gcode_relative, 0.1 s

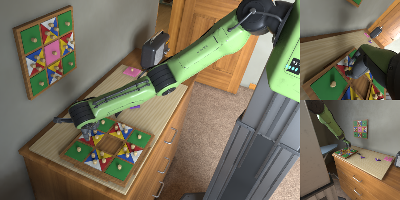R 384 -539 62, -2 0 -100, -81 -58 1, 13, tips 14 27 124, 15 66 126, 6 44 73, -10 40 64. Base. Camera 842 21 802, -66 -43 -61, -62 78 11

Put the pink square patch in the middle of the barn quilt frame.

G91 G1 X0.1 Y-0.1 Z3.3 A-0.1 B0.1 C0.0 S13.9
M100 (ring) 0.0 0.0 1.1
